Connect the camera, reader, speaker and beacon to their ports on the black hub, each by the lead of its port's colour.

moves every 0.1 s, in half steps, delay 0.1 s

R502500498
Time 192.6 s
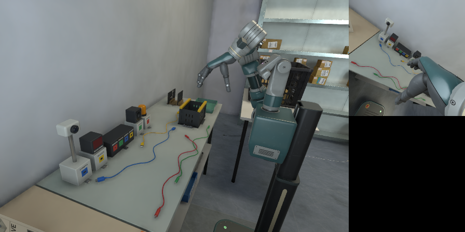C524 R543546434500600500409500542096t515488623i521606624m504606625r487607622l472604602e594518499

B503504505
B509513519
B517526538
B523537553
B527543561
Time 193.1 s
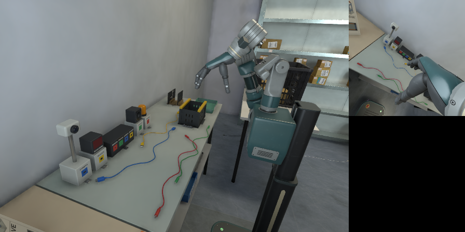C524 R539546424500600500406500535096t515488623i521606624m504606625r487607622l472604602e586518494

B527543561
B524538555
B518529542
B510516524
hold
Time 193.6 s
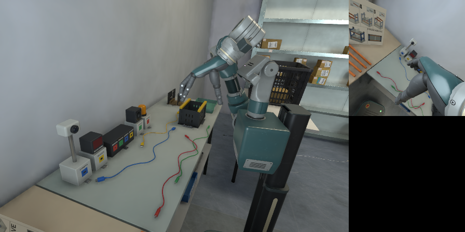C524 R525547389501600501401500515096t515488623i521606624m504606625r487607622l472604602e557518467

hold
hold
hold
hold
hold
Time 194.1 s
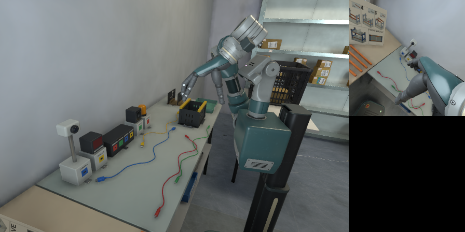C524 R526547391500600500401500516096t515488623i521606624m504606625r487607622l472604602e557518468

hold
hold
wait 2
Rm500499500
Ri498500500m500488501r500494501l500499500
Ri496500500m500457488r500467498l502482507
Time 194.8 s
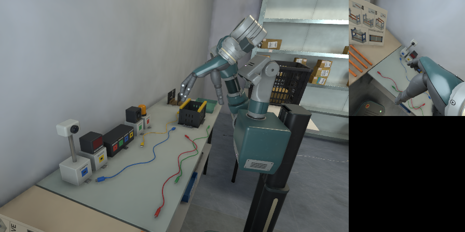C524 R526547391500600500401500516096t515488623i521606624m504606625r487607622l472604602e557518468

Ri495500500m501442464r502438474l505451500
Rm502454454r502443453l507437475
Ri498500500m502478464r503467451l505454453
Rm501495484r502492471l503482460
Rm501498493l500499479
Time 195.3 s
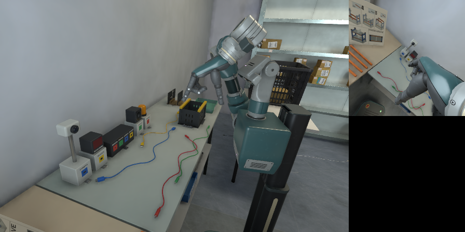C524 R526547391500600500401500516072t515488623i516604624m506544580r490540575l478537573e557518468

Rm500500495l501500496
R499502504t500505501i499495501r500501495l501501496
R493506513t500510501i499489501e511494516
R484512530t500512501i500489501e512492535
R474520552498500502500t500512499i500488496r500500499e497502558
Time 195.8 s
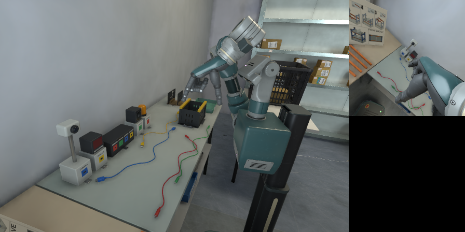C524 R524547393500600500401500516061t515495624i515597625m506544574r490540566l479539560e558517471

R464534570496498501500t500511494i500487488e479514579
R456544579496498501500t500512487i501486483e474522591
R456548581494498501500t500511484i501489486e476528591
R459550578494498501500t501510487i502490493e480534592
R461552576494496501500t501511493i500497498e483540590
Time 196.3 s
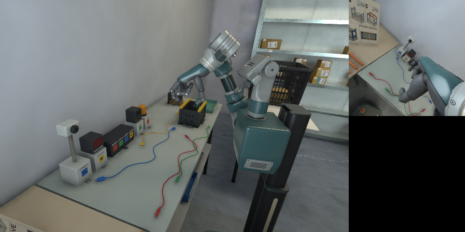C524 R513558413500600495401500514032t516514611i516577608m506544574r490540566l479539559e552523495

R459556576494496501500i501495500e476552591
R459558576491498502500t500504499i501494499m500500499r500500499e477560589
R457558573491498502500t500497500i500499500m500499500r499500500e487562587
R460560572492496500500t500501500i500499500e498562583
R462560570492496500500t500500499i500498500
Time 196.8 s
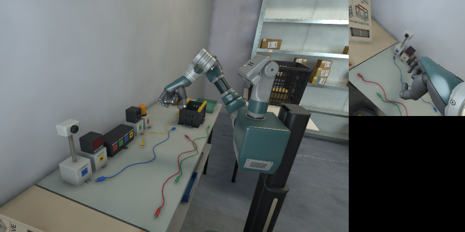C524 R502572431499599489401500511020t516522606i517569607m506544574r490540566l479539559e548535514

R462562572491496502500t501509498i502489497m500500498r500500498l500500498
R460562572489496502500t500501500i500500501m500501500r501500500l500499500
R460564570489498502500i499503501l500500501
R462566570489498502500r500500501
R462566568490496500500e530566557
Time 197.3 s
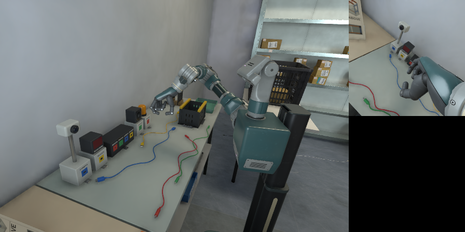C524 R491589451499598479400500508016t517524606i517568608m506544574r490540565l479539559e551554534

R462566568490496500500i500501500
R462568568489496502500
R460570568489496502500
R460570568489496502500
R463570566489498502500
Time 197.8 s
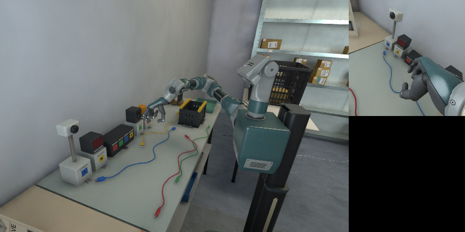C524 R481608470499595469400500504019t517523606i517570608m506544574r490540566l479539560e559572547

R463570564490498500500
R463572564490496500500e518536514
R464574562489496502500
R466574561489496502500
R466576559490496500500
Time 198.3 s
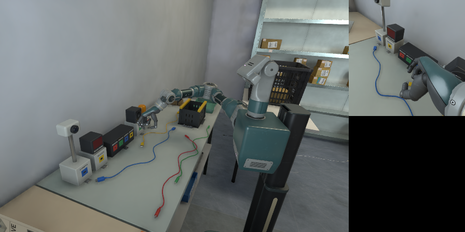C524 R469630489500591459400500499019t517523606i517570608m506544574r490540566l479539560e564586552

R467576553490498500500
R474570542491498502500
R482558529
R491542517498500502500
R495522503498500500500
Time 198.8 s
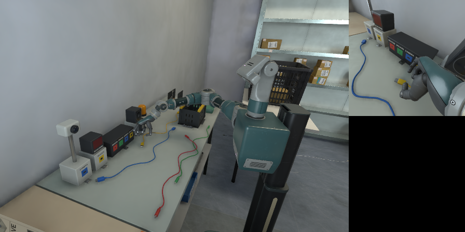C524 R462647501501588452400500497019t517523606i517570608m506544574r490540566l479539560e563594552

R498510498
hold
R503500496
hold
hold
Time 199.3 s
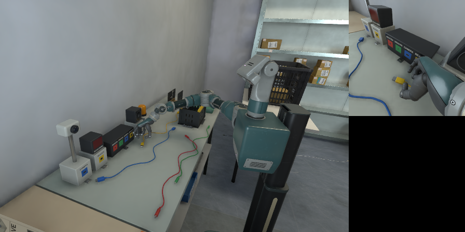C524 R461651501502587451400500497019t517523606i517570608m506544574r490540566l479539560e562595552

hold
hold
hold
R503498494
R505496495
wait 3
R501502496i500499500
R501506496t501504499i501495498m500500499r500500499l500500499
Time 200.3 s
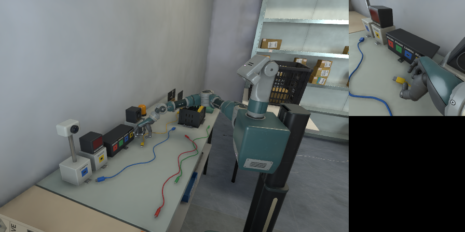C524 R462650501502587452400500497019t517523606i517570608m506544574r490540566l479539560e562595552

R500510498500498500500t500501500i500498500m500499500r500500501
R502510498t500504499i500497499r500501500
R503508496t501509498i501492498m500500498r500501498l501500498
R503508494t500499500i500499500m500500501r501500500l501500500
R501510494500498500500t500498501i499502501m500500501r500499501
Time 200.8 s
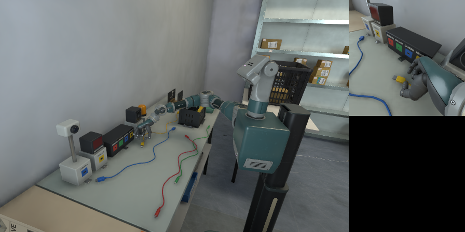C524 R462653501502587451400500496009t517530605i518564606m506543573r490541565l479539558e562596552

R501510494i499505502
R501510494t500499501
R503510494
R503510493502498500500
R502508492
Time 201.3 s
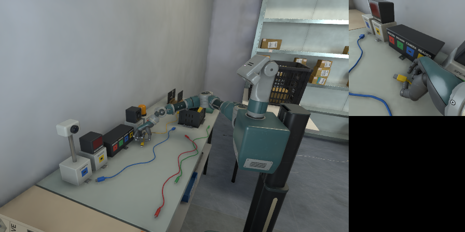C524 R462656500503587451400500495014t517526606i517568608m506543574r490540566l479539559e561598551

R502508492
R502510492e494502497
R504510491e494502497
R502508490e498500500
R502508492e498502500
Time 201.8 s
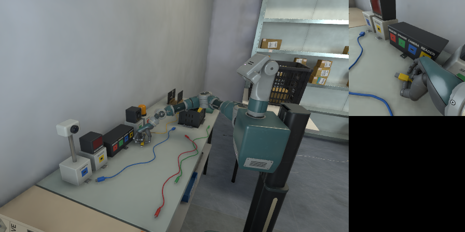C524 R462659499503588452400500494014t517526606i517568608m506543574r490540566l479539559e560598551

R502506492
R502506492
R504512491
R502498500
Rt500499501
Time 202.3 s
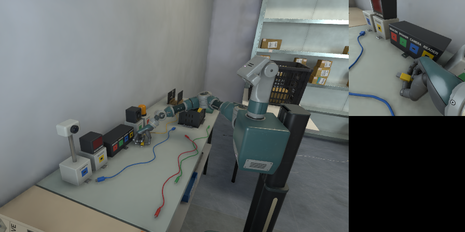C524 R462660497502588452400500494014t517527606i517568608m506543574r490540566l479539559e559598550

R502498500
hold
hold
hold
Rt500505500i501495500
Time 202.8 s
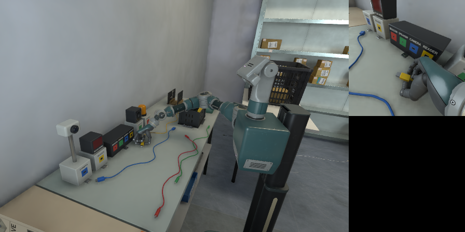C524 R462660498503588452400500494015t517526607i517568608m506543574r490540566l479539559e560598551

hold
Ri501495500
R502500498i500495500
Rt500501500i500495500
Rt500502500i500497500
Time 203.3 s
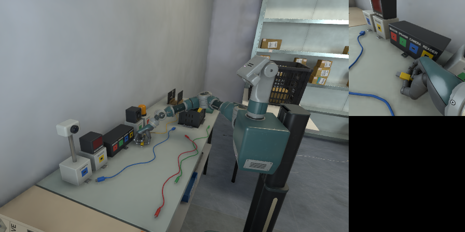C524 R462660498503588452400500494007t518531607i518561609m506543574r490540566l479539559e560598551

Rt500499499i500498499r500501499
R503502496t500503498i501496497m500500498r500501498l500500498
Rt500506497i501493496m500500497r500500497
Rm500500497r500500497l500500497
R501498496t501508497i502491496m500500497r500500497
R501488496m500500497r500500497l501501498
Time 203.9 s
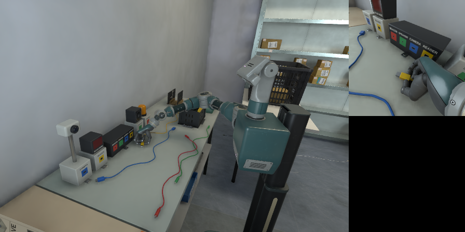C524 R462660498503588452400500494005t518531606i518561608m506543571r490540563l479540557e560598551

R503474496500504500500t500507497i501492496m500500497r500500497l501501498
R505458495500514500500t500504498i501494497m500500497r500500497l501501498
R509450494500524500500t499502498i500495498m500500497l500500498
R510456492500532500500i501495498m500500497r500501497l500500498
R510470490500536500500m500500497l500500498
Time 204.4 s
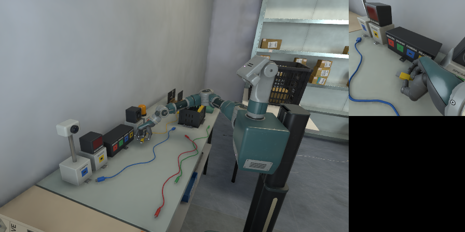C524 R463651497495588452401500510005t518532606i518561608m506543566r490540559l479540553e563592552

R511480488498536500500m500501498l500501498
R510486490498536500500t500503498i501494497m500501498r499501499
R510490492500536500500t500502499i501495498m500501499
R508492489500536500500m500501499r500501499e493498497
R508494489500538500500r500501499e489500496
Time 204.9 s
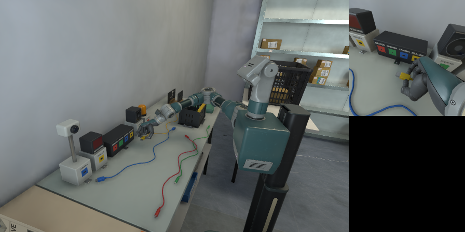C524 R464647495480587456410500543006t518532606i518561608m506544564r490542557l478541551e564591553

R508494489500538500500i501495497e483500493
R508498489500536500500
R508500489500536500500
R508500489500536500500
R508500489500532500500
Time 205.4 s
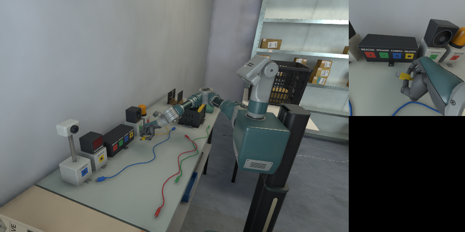C524 R466647493466587466429500571006t518532606i518561608m506545563r490542556l478541551e558591550

R506502491500526500500
R506502491500522500500
R505500493500514500500
R503500494500508500500
R502500498500504500500
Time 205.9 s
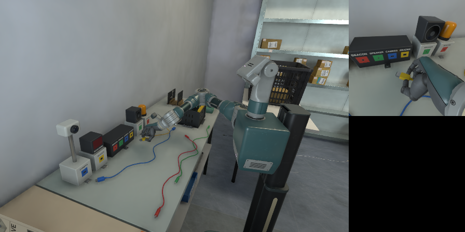C524 R466647492460587472442500582006t518532606i518561608m506545563r490542556l478541551e553592548

hold
hold
hold
B501503500
B502512500
B505525500
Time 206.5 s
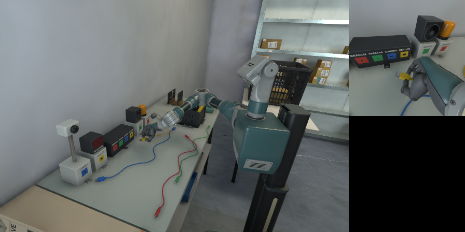C524 R466647492460587472443500582006t518532606i518561608m506545563r490542556l478541551e552592546

B507539500
B510550500
B511557500
B512561500
B512561500
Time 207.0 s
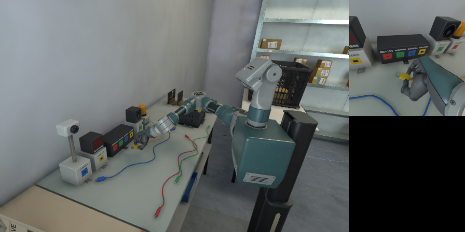C524 R456647465460587472443500582006t518532606i518561608m506545563r490542556l478541551e543592520

B511559500
B510553500
B509545500
B507535500
B504523500
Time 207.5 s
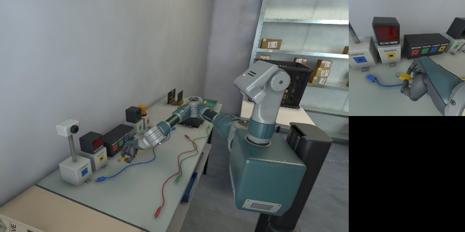C524 R447647439460587472443500582006t518532606i518561608m506545563r490542556l478541551e534592494

hold
hold
hold
hold
hold
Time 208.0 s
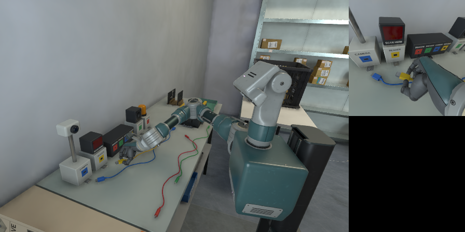C524 R447647438460587472443500582006t518532606i518561608m506545563r490542556l478541551e534592492

hold
hold
hold
hold
R500498498500504500500
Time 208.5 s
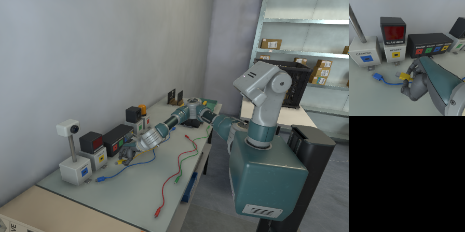C524 R447647437460587472443500582006t518532606i518561608m506545563r490542556l478541551e533592492

R498498498500510500500
R495500495500520500500
R491500496500530500500
R487500495500534500500
R486502497502536500500
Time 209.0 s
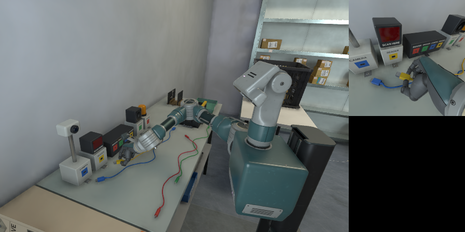C524 R444647437455587481461500592006t518532606i518561608m506545563r490542556l478541551e526593487

R486502497502538500500
R486500497500540500500
R484500499500540500500
R482502499500538498500
R480502498500538498500
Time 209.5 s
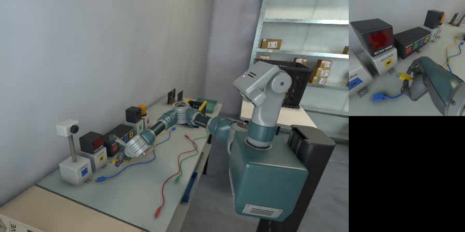C524 R440648438451587497493500600006t518532606i518561608m506545563r490542556l478541551e516594479

R480502498500538500500
R480502500500536500500e464494456
R477502502500534500500e464482454
R477502502502528500500
R479504502502522500500
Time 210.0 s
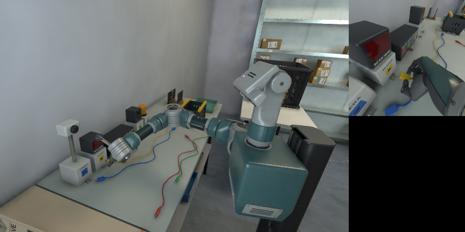C524 R433649439453587514528500596006t518532606i518561608m506545563r490542556l478541551e505593465

R483504503500514500500
R487500504500508500500
R494500501
hold
R500500498500500502500
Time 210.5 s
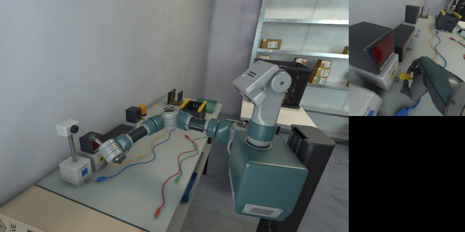C524 R430650440455588517535499594006t518532606i518561608m506545563r490542556l478541551e503594461

hold
hold
hold
R500496500503500496500
R497496504505500495500
R496496501505500497500
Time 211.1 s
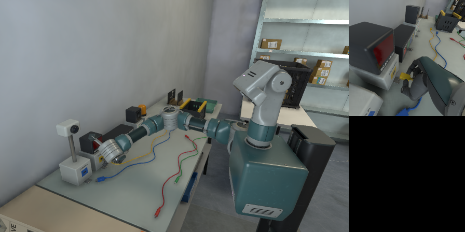C524 R429649441456588519535498594006t518532606i518561608m506545563r490542556l478541551e502594460

R496498501504500499500
R496498501502500498500
R496498501
R494498501
R492500500500502500500
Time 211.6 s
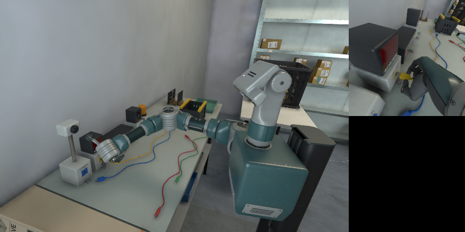C524 R428649442457588520535496593006t518532606i518561608m506545563r490542556l478541551e501594459

R494500499
R496498499500502500500
R496498499t501503498
Rt501504498i501493497r500501500
Rt501505498
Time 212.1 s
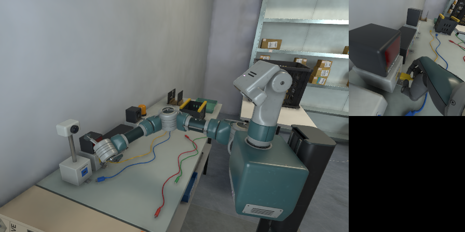C524 R426649442458588521536496593006t518532606i518561608m506545563r490542556l478541551e501594457

Rt501502499i501495498
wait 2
R496498499500502500500t501505497i501492496m500500501
R492498500500504500500t501508496i501490494
R487498502500506500500t501510495i502487493
R485498503t502512494i503485492m500500499
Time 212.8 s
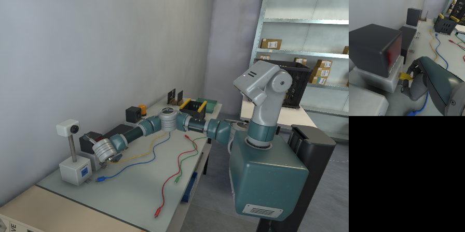C524 R425649442458588521538496592006t518532606i518561608m506545564r490543557l478541551e500594456

R483498503500504502500t503514492i504483490
R485498501500504502500t503517491i504482488r500500499
R488498500t504518490i505480487
R488498500502502500500t504519490i505479486
Re496480489
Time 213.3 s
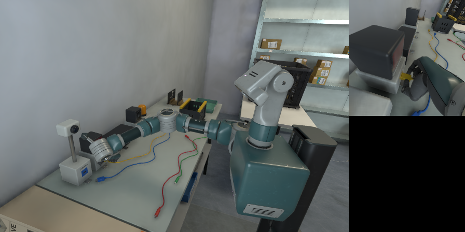C524 R424649443459588523541496591006t516533606i518561608m506545563r490543556l478541551e499595453

Rt504519489e497480493
hold
hold
R496498499500496500500
R502498498
